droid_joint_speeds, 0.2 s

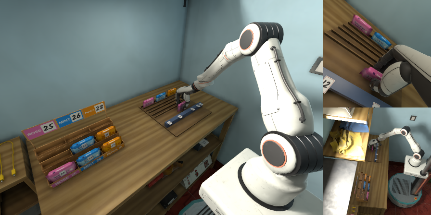R joints 25 43 96 -106 -24 92, 706 -201 853, 0 -1 -100, 99 14 0, 17, tips 21 40 177, 34 78 179, 9 79 178, -14 57 85, -30 58 77. Torso joints 578. Base. Camera 56 459 1493, 65 -48 -59, -57 -82 4

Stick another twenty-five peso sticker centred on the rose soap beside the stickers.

[0.00, 0.01, -0.01, 0.02, 0.00, -0.02, 0.98, -0.001, -0.007, 0.002, -0.001, 0.005, 0.002, 0.000, 0.000, 0.000, 0.000, 0.000, 0.000, 0.000, 0.000, 0.000, 0.000, 0.000, 0.000, 0.00]
